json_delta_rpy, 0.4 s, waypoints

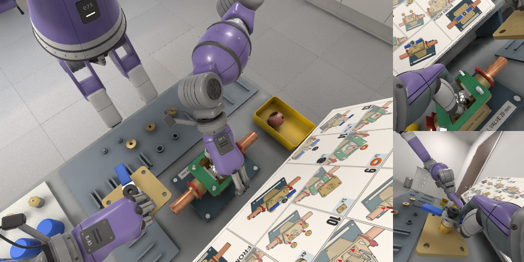R 519 -184 143, -7 46 -89, 25 87 43, 0, tips 16 45 121, 24 52 124, 5 41 119, -11 43 56. L 553 -3 48, 8 0 -100, -97 22 -8, 48, tips 13 -15 125, 17 -51 125, 4 -106 125, -12 -107 122. Base. Camera 655 -160 605, -37 30 -88, 66 75 -2

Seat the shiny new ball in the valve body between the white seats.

{"right": {"position": {"x": -0.5, "y": -0.2, "z": 3.2}, "rotation": {"roll": -0.1, "pitch": 0.4, "yaw": 0.0}, "thumb": {"thumb_x": 2.0, "thumb_y": 26.1, "thumb_z": -13.1}, "index": {"index_x": -6.5, "index_y": -22.1, "index_z": -12.0}, "middle": {"middle_x": -1.0, "middle_y": -8.6, "middle_z": -6.6}, "ring": {"ring_x": 0.1, "ring_y": 0.6, "ring_z": 0.5}}, "left": {"position": {"x": -0.8, "y": 2.8, "z": 1.2}, "grip": 0.35, "thumb": {"thumb_x": 0.9, "thumb_y": -8.8, "thumb_z": -0.4}, "index": {"index_x": 0.1, "index_y": 4.6, "index_z": -1.3}, "middle": {"middle_x": 0.1, "middle_y": 0.7, "middle_z": -0.3}, "ring": {"ring_x": -0.1, "ring_y": -0.3, "ring_z": 0.0}}}
